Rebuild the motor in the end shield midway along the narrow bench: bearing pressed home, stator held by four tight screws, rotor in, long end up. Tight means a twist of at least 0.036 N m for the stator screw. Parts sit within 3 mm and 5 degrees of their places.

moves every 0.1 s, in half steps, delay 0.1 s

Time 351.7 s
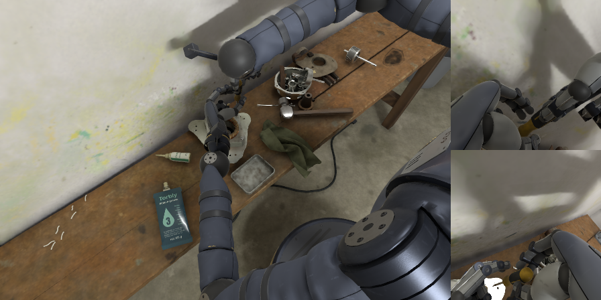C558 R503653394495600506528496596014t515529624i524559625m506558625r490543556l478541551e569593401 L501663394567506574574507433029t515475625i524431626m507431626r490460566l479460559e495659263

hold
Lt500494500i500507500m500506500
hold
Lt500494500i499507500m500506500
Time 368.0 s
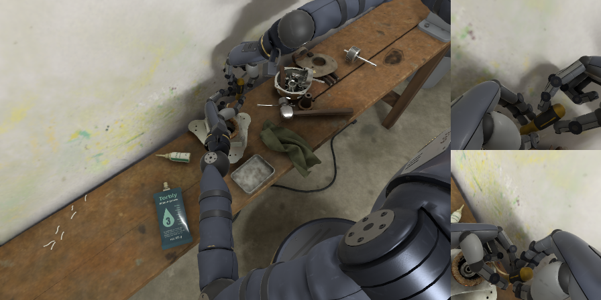C558 R504653394496600505407494537018t515528625i524560626m506562626r490540566l479539559e600597421 L501663394567506574574507433014t515472624i524443625m506442626r490457556l478459551e495659263

Rt500504499i500498499m500497499r500500499
Rt501507498m500496499r500500497l500500498
hold
Rt500507499i499497499m500497499r500500497l500500497 Lt501492498i499504499m500503499
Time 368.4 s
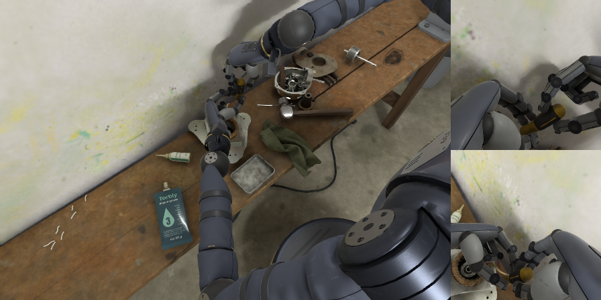C558 R504653394496600505407494537016t515530624i524560626m506561625r490540564l479539558e600597421 L501663394566506574574507433014t515472624i524443625m506442626r490457556l478459551e495659263

Rt500506499r500500497 Lt500499500i500501500m500501500
Ri499496499l500501498 Lt500501500i500499500m500499500
Rr500501498l500501498 Lt500502500i500498500m500497500
Lt500503500i500496500m500496500
Lt500505500i500491500m500491500r500501501l500501501
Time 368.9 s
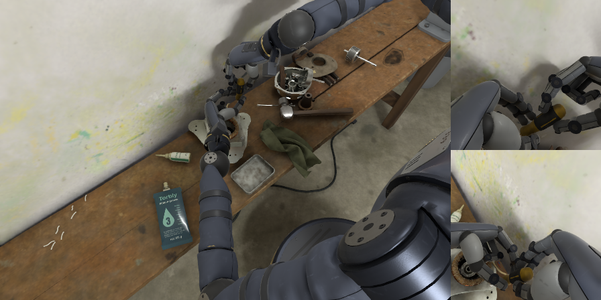C558 R504653394496600505407494537015t515530624i524560626m506561625r490541561l478540555e600597421 L501663394566506574574507433019t515475625i524441626m506440626r490457556l478459551e495659263

Lt500505500i500490500m500490500r500500503l501502503
Lt500501500m500492499r500502506l501502505
Lt500498500r500501503
Lr500503504
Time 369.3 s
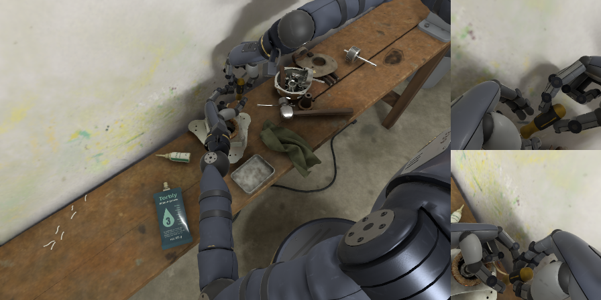C558 R504653394496600505407494537015t515530624i524560626m506561625r490541561l478540555e600597421 L501663394567506574574507433033t514479625i524431626m506430626r490458560l479461555e495659263

Lr500501505l500500502
Lm500501500
L496500495r500500502l500500502
L483498481r500500501
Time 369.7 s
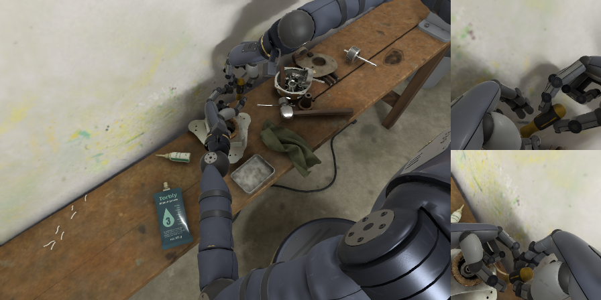C558 R504653394496600505407494537015t515530624i524560626m506561625r490541561l478540555e600597421 L501663394567506574574507433031t515476625i524431626m506430625r490460565l478461557e495659263

L467496464l501500502
L452494444
L446496436501502506500
L451498436500506520500
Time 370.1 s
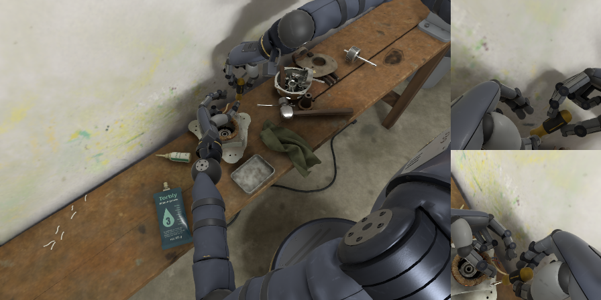C558 R504653394496600505407494537015t515530624i524560626m506561625r490541561l478540555e600597421 L493662385566506574574507433031t515476625i524431626m506431625r490460566l479461559e494656254

L460500443497512529500
L471502452496514532500
R500494500 L477504457497512534500
R500478496500498500500 L480504458497512534500
